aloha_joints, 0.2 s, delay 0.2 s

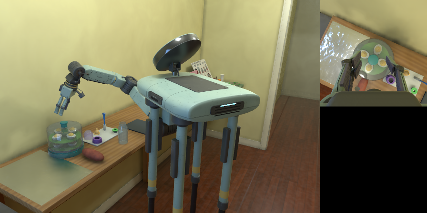R joints -9 115 -68 91 -83 95 -130, 512 489 251, 24 33 -91, 82 -57 1, 66. Torso joints 616. Base. Camera -940 686 755, 83 -46 -33, -48 -88 3
[-0.160, 2.006, -1.183, 1.584, -1.441, 1.662, -2.266, 0.55, 0.616, 0.000, 0.000, 0.000]

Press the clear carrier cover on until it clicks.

[-0.192, 2.069, -1.153, 1.477, -1.404, 1.716, -2.316, 0.55, 0.616, 0.000, 0.000, 0.000]
